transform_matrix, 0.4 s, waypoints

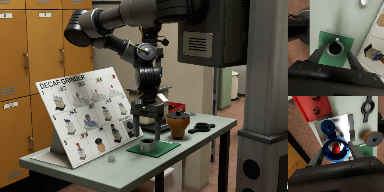R 523 -45 222, 0 0 -100, -98 -18 0, 74. L 277 175 60, 0 0 -100, 96 29 0, 75. Base. Camera -814 1095 510, 75 -62 -21, -64 -77 0
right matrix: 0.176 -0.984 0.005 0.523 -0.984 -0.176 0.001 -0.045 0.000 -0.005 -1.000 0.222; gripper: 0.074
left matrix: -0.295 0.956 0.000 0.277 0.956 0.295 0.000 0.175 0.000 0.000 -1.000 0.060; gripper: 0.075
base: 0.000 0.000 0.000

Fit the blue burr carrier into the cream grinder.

right matrix: 0.176 -0.984 0.005 0.523 -0.984 -0.176 0.001 -0.045 0.000 -0.005 -1.000 0.212; gripper: 0.068
left matrix: -0.295 0.955 0.000 0.277 0.955 0.295 0.000 0.175 0.000 0.000 -1.000 0.059
